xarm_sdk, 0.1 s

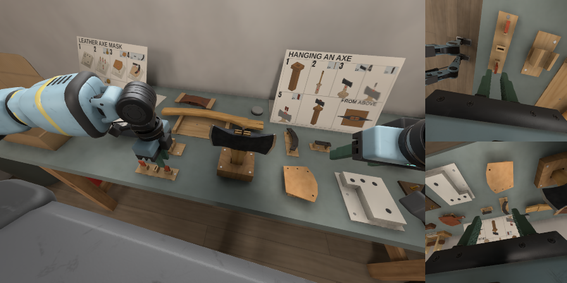R 434 -223 218, 49 1 -87, -3 100 -1, 64. L 403 239 87, 0 -1 -100, 100 4 0, 19. Base. Head 15 48. Camera 174 20 484, 64 17 -75, 25 -97 0
right.set_servo_cartesian([434.4, -222.8, 217.9, -179.6, 29.1, -178.1])
right.set_gripper_position(494)
left.set_servo_cartesian([402.7, 239.2, 86.6, 179.9, 0.7, 92.2])
left.set_gripper_position(150)
base.move(0.0, 0.0, 0.0)
head.move(14.6, 48.3)

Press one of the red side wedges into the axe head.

left.set_servo_cartesian([402.9, 238.2, 86.6, 179.9, 0.6, 92.2])
base.move(0.1, 0.0, 0.0)
